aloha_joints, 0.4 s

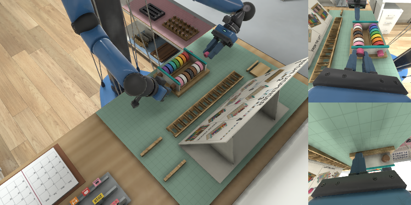R joints 6 1 86 40 -92 -96, 441 -108 49, 0 64 -77, -100 0 0, 0. L joints 17 7 76 56 -104 64, 441 138 84, -6 -85 -52, -98 14 -13, 21. Torso joints 769. Base. Camera 856 -507 832, -44 34 -83, 67 74 -5
[0.295, 0.119, 1.324, 0.969, -1.807, 1.116, 0.22, 0.099, 0.026, 1.503, 0.695, -1.600, -1.670, 0.00, 0.769, 0.000, 0.000, 0.000]

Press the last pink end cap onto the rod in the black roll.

[0.351, 0.161, 1.095, 1.030, -1.735, 1.115, 0.00, 0.100, 0.026, 1.503, 0.695, -1.601, -1.671, 0.00, 0.769, 0.000, 0.000, 0.000]
